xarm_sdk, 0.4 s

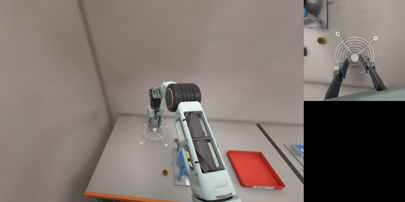R 634 188 894, 0 0 -100, -38 92 0, 48. Base. Camera 8 145 1575, 81 9 -59, 11 -99 0
arm.set_servo_cartesian([633.8, 187.9, 894.4, -179.8, -0.2, -157.6])
arm.set_gripper_position(294)
base.move(0.0, 0.0, 0.0)

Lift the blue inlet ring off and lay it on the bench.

arm.set_servo_cartesian([569.8, 132.7, 938.8, -179.8, -0.2, -164.5])
arm.set_gripper_position(154)
base.move(-0.2, 0.1, 0.0)
